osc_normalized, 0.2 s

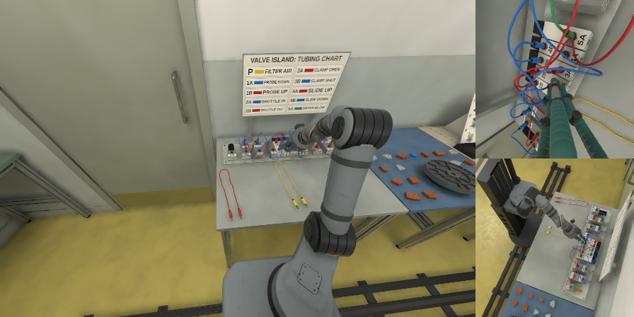R 669 -169 73, 62 2 -78, -39 -86 -33, 14. Base. Head -5 44. Camera 18 163 636, 72 -6 -69, -9 -100 0

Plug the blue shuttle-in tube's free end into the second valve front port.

[0.015, -0.002, 0.052, 0.000, 0.000, 0.000, 1.00, 0.000, 0.000, 0.000, 0.000, 0.000]
